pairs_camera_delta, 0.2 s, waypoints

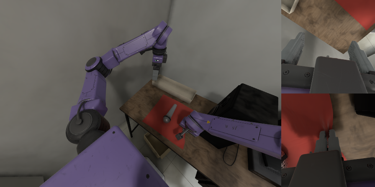R 277 224 574, 18 51 84, 70 53 -47, 7. L 91 -127 570, 0 65 76, -19 74 -64, 94. Base. Camera 596, 0 -66 -76

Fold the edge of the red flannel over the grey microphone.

R: position x=+0 y=+3 z=+3 rotation rx=-0.1 ry=-0.2 rz=+0.1 grip=-1 | L: position x=+0 y=+0 z=+1 rotation rx=-0.1 ry=+0.0 rz=+0.0 | base forward=+0 left=+0 turn_left=+0.0
